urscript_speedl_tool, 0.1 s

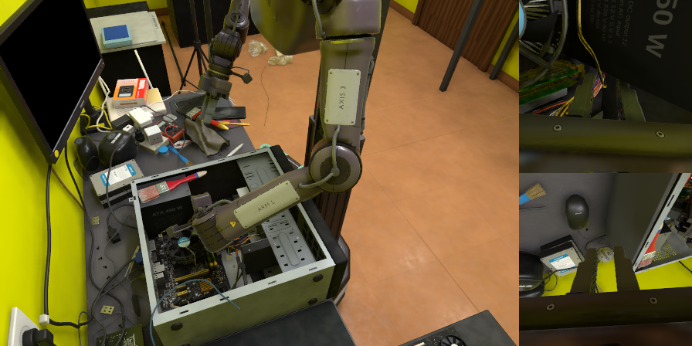R -158 664 869, -33 82 -48, 48 -30 -83, 19. L -167 830 659, -25 67 70, -23 -75 63, 24. Base. Camera 901, 0 72 70, 100 0 0

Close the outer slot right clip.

speedl(in_tool([0.001, -0.003, -0.001, 0.00, 0.00, 0.00]), a=5) # right
rq_move(226) # right
speedl(in_tool([0.000, -0.033, 0.006, 0.00, 0.00, 0.00]), a=5) # left
rq_move(199) # left
set_base([0.000, 0.000, 0.00])
